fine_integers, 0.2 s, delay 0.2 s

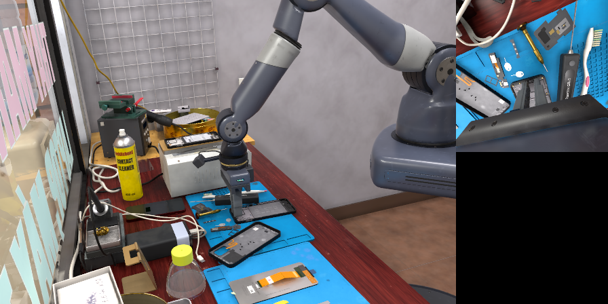R 463 277 19, 0 1 -100, 67 -74 0, 12. Camera 36 1056 517, 46 -81 -36, -88 -47 -7
46283,27671,1935,-29284,-11231,-63,1217

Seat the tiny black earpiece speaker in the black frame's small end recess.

46232,27726,2636,-29287,-11234,-50,917
